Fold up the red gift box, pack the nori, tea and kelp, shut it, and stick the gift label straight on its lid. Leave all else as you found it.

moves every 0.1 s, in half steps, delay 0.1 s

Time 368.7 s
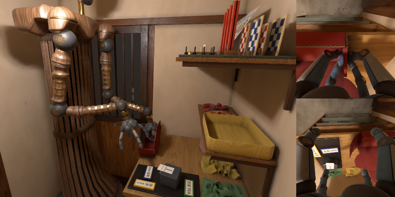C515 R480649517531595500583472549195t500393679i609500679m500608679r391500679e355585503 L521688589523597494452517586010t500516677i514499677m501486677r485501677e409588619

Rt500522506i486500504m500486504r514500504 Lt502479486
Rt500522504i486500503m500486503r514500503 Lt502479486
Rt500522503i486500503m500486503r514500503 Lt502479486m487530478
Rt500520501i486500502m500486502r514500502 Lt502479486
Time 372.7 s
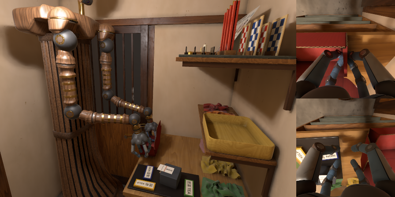C515 R497672512523597504585478548056t500462679i538500679m500538679r462500679e378588502 L521688589523597494452517586010t500516677i514499677m501486677r485502677e409588619

R513480553510500497500 Lt503479486
R512488556510500497500 Lt503479486
R513492557510500497500 Lt503479486
R514496555510500497500 Lt503479486
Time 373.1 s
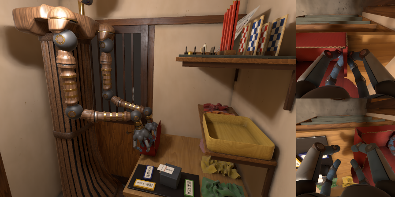C515 R500668525525596510584473547056t500462679i538500679m500538679r462500679e380588502 L521688589523597494452517586010t500516677i514499677m501486677r485502677e409588619

R515498552511500496500 Lt503479485
R514506550506500494500 Lt503479485
R512514544501500495500 Lt503479486
R512524535497502495500 Lt503479486
